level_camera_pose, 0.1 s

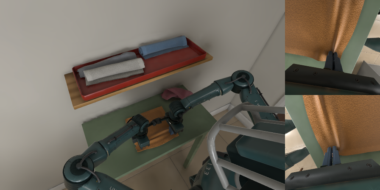R 150 819 459, 0 100 0, -41 0 91, 4. L -17 820 385, 0 100 0, 40 0 -92, 3. Base. Camera 836, -1 75 67, 100 1 0
R537705365500600500459500591004 L496705346500600500540500408003 B500500500

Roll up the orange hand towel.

R538706365500600500459500591004 L495706346500600499540499408003
